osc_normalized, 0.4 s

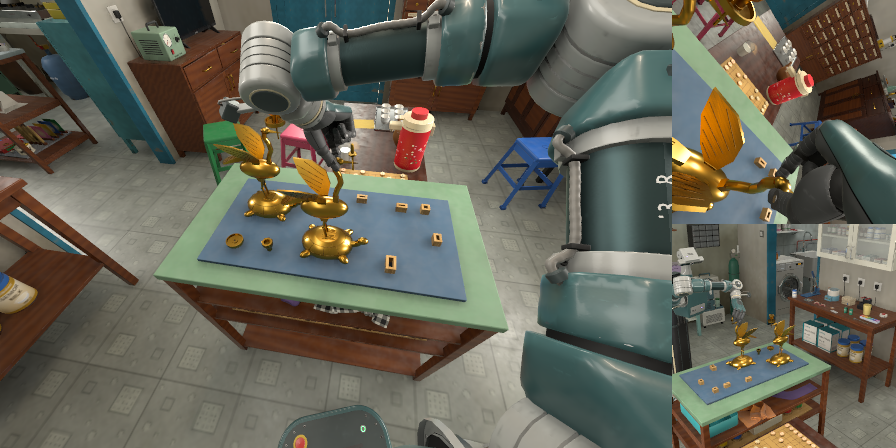R 536 -89 300, -12 -33 -93, 93 -37 1, 1, tips 15 35 124, 16 58 125, 7 45 63, -10 42 56, -22 42 51. Base. Camera 131 -16 586, 64 -11 -76, -18 -98 0

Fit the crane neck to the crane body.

[-0.001, -0.003, -0.061, 0.000, 0.000, 0.000, 1.00, 0.009, 0.007, 0.000, 0.000, 0.000, 0.000, 0.000, 0.000, 0.000, 0.000, 0.000, 0.000, 0.000, 0.000, 0.000, 0.000, 0.000, 0.000]
